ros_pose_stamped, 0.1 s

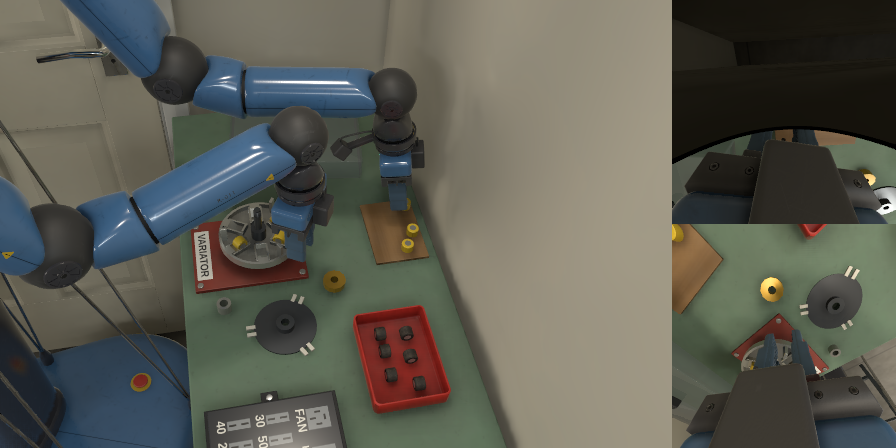R 476 96 91, 0 1 -100, -17 -99 -1, 22. L 613 277 35, 15 2 -99, 11 -99 0, 28. Base. Camera 603 -538 908, -7 64 -76, 99 16 3
right_pose: {position: {x: 0.4764, y: 0.0957, z: 0.0910}, orientation: {x: -0.996, y: 0.085, z: 0.000, w: 0.003}}
right_gripper: {position: 0.0217}
left_pose: {position: {x: 0.6135, y: 0.2766, z: 0.0354}, orientation: {x: -0.996, y: -0.057, z: -0.073, w: 0.005}}
left_gripper: {position: 0.0284}
base: {forward: 0.0000, left: 0.0000, turn_left: 0.000}

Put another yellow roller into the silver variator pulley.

right_pose: {position: {x: 0.4765, y: 0.0959, z: 0.0908}, orientation: {x: -0.996, y: 0.085, z: 0.000, w: 0.002}}
left_pose: {position: {x: 0.6159, y: 0.2771, z: 0.0248}, orientation: {x: -0.996, y: -0.057, z: -0.074, w: 0.005}}
base: {forward: 0.0001, left: -0.0001, turn_left: 0.000}
